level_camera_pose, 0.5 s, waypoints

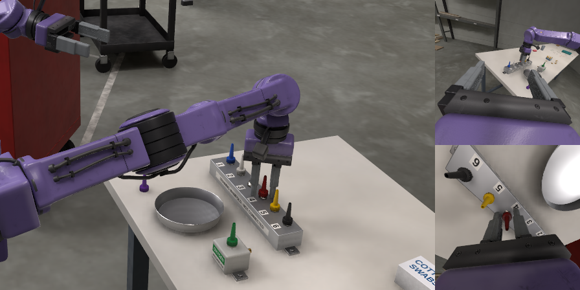R 156 763 1264, 0 100 -1, -99 0 10, 27. L -229 577 1538, 95 10 -29, -29 0 -96, 94. Camera 819, 4 47 88, 100 -8 0
R539691566500600499401500510027 L443644635595510471471500404094

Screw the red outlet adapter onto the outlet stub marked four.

R539691566501600500464500407027
